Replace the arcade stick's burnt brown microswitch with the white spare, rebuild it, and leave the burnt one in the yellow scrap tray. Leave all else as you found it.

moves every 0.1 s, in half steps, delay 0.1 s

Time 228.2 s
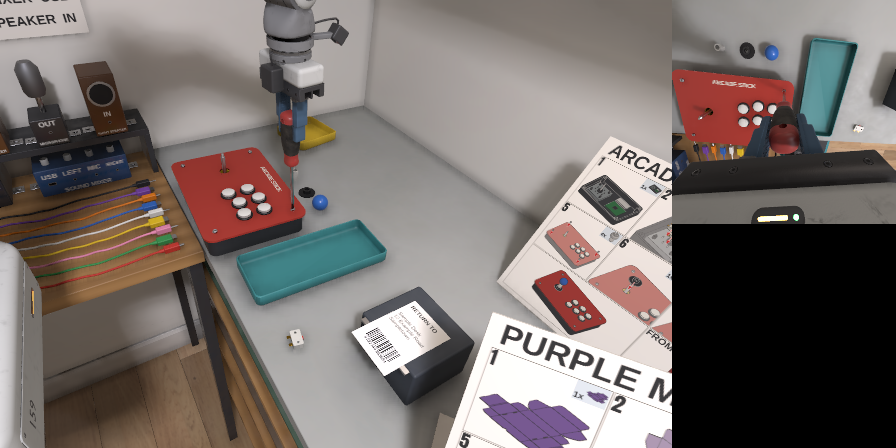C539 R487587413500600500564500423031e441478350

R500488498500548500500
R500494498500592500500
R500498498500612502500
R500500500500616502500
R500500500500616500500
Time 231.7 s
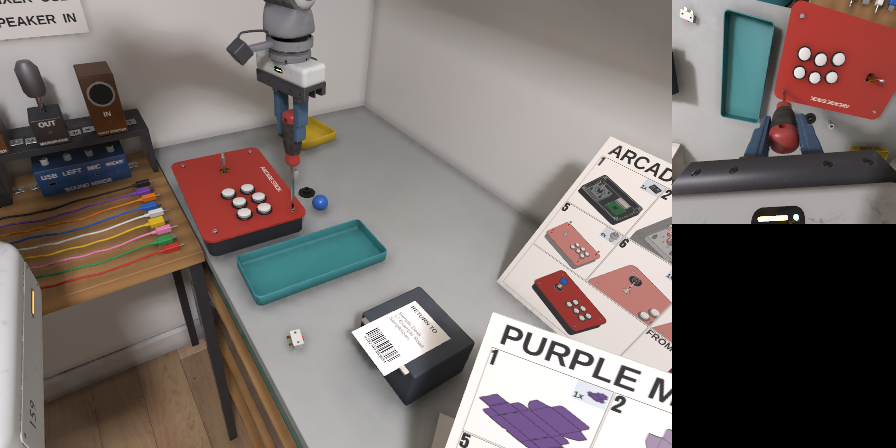C539 R487587413500600500420500560031e441478349

R500502500500384500500
R500502500500384500500
R500502500500384500500
R500502500500384500500
R500502500500384500500
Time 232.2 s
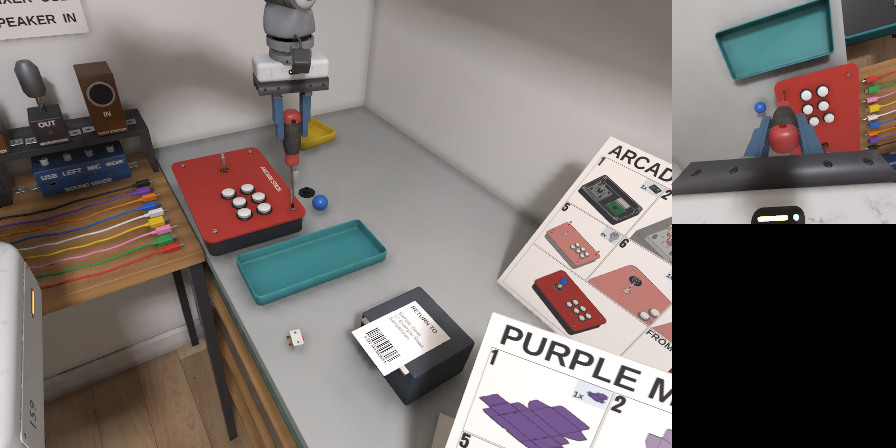C539 R487587413500600500410500457031e441478349

R500502500500384500500
R500502500500384500500
R500502500500384500500
R498502502500384498500
R498502502500384498500
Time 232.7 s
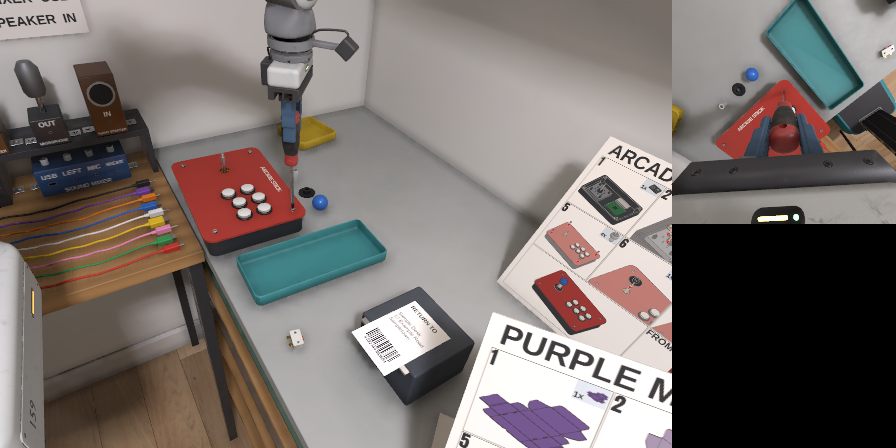C539 R487587413500600500496500400031e441478349

R500502502500392500500
R500502500500432500500
R500502500500476500500
hold
R500502500
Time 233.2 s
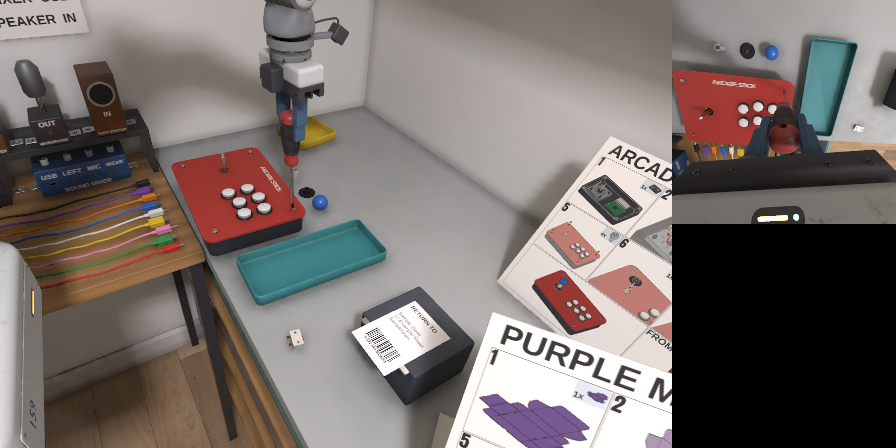C539 R487587413500600500564500423031e441478350

R500500500
R500494500
R500488500500508500500
R500488498500548500500
R500494498500592500500
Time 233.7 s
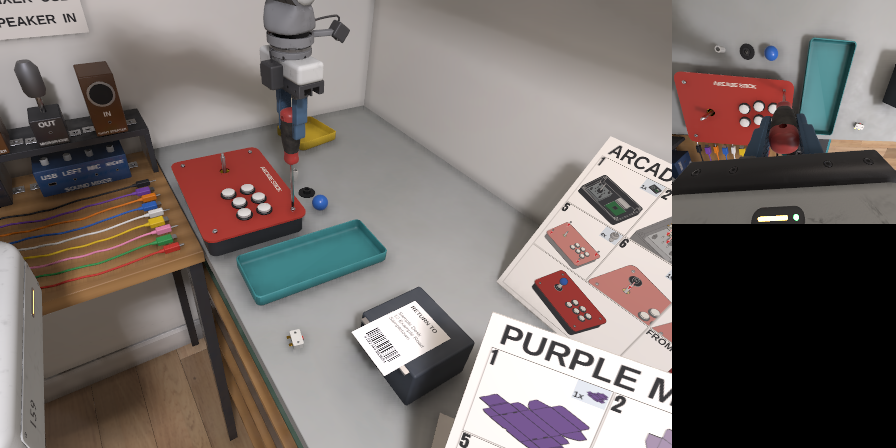C539 R487586413500600500559500419031e441478349

R500500500500612502500
R500500500500616502500
R500498498500616500500
R500498498500616500500
R498500498500616500500
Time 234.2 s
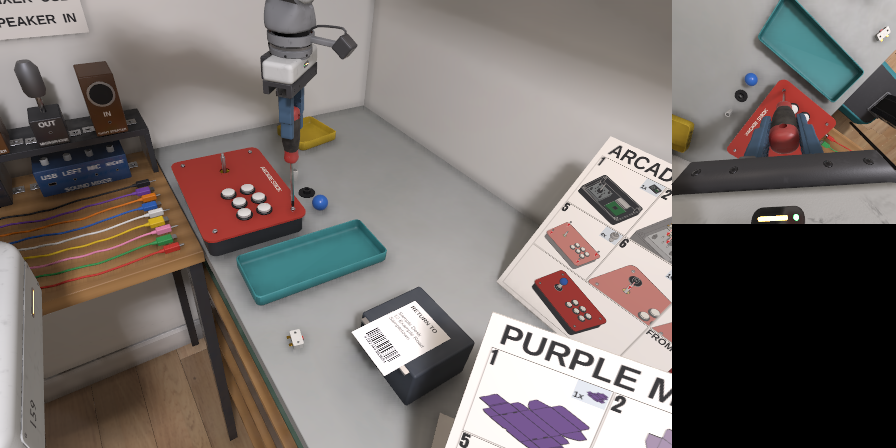C539 R487586413500600500460500408031e441477349

R498500498500616500500
R498498500500616500500
R498498500502616502500
R500500500502616502500
R500498500500616502500
